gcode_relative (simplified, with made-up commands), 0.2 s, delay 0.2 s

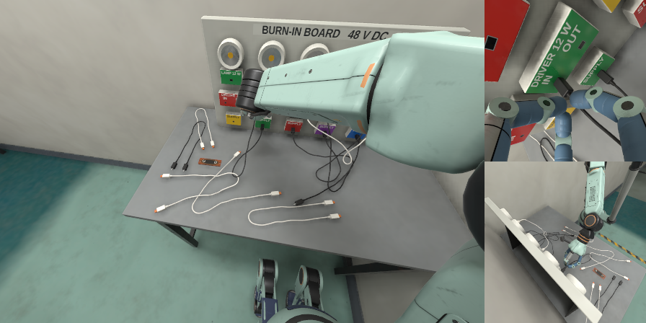R 571 254 975, 76 3 -65, -65 -3 -76, 9, tips 0 -7 139, 13 7 143, -15 6 144. Base. Head 10 54. Camera 74 222 1324, 58 10 -80, 17 -99 0

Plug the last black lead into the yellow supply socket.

G91 G1 X0.1 Y-0.5 Z0.6 A0.0 B0.0 C0.0 S24.4
M100 (thumb) 0.0 -2.6 1.0
M100 (index) 0.8 0.5 1.4
M100 (middle) -1.2 0.5 0.5
